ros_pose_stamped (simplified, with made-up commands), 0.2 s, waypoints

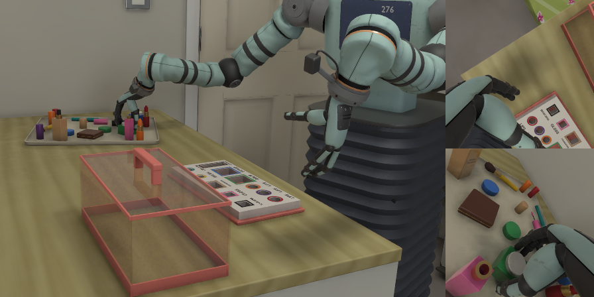R 406 -587 832, 0 0 -100, 7 -100 0, 50, tips 13 7 105, 20 70 105, 5 70 105. L 633 145 966, -8 -87 -49, -4 -48 87, 81, tips 13 10 103, 18 -89 104, 3 -90 105. Base. Camera 1371 611 1195, -73 -63 -27, -66 75 4
right_pose: {position: {x: 0.4058, y: -0.5868, z: 0.8325}, orientation: {x: -0.999, y: -0.033, z: -0.001, w: 0.002}}
right_gripper: {position: 0.0502}
right_thumb: {thumb_x: 0.0129, thumb_y: 0.0071, thumb_z: 0.1046}
right_index: {index_x: 0.0197, index_y: 0.0700, index_z: 0.1054}
right_middle: {middle_x: 0.0052, middle_y: 0.0699, middle_z: 0.1053}
left_pose: {position: {x: 0.6332, y: 0.1451, z: 0.9658}, orientation: {x: 0.861, y: -0.039, z: -0.025, w: 0.506}}
left_gripper: {position: 0.0806}
left_thumb: {thumb_x: 0.0128, thumb_y: 0.0103, thumb_z: 0.1033}
left_index: {index_x: 0.0178, index_y: -0.0890, index_z: 0.1043}
left_middle: {middle_x: 0.0035, middle_y: -0.0895, middle_z: 0.1053}
base: {forward: 0.0000, left: 0.0000, turn_left: 0.000}

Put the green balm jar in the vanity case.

right_pose: {position: {x: 0.4062, y: -0.5867, z: 0.8305}, orientation: {x: -0.999, y: -0.036, z: 0.001, w: 0.004}}
right_gripper: {position: 0.0413}
right_thumb: {thumb_x: 0.0126, thumb_y: 0.0125, thumb_z: 0.1047}
right_index: {index_x: 0.0200, index_y: 0.0645, index_z: 0.1054}
right_middle: {middle_x: 0.0051, middle_y: 0.0644, middle_z: 0.1054}
left_pose: {position: {x: 0.6330, y: 0.1449, z: 0.9654}, orientation: {x: 0.863, y: -0.040, z: -0.028, w: 0.503}}
base: {forward: 0.0001, left: 0.0003, turn_left: 0.000}
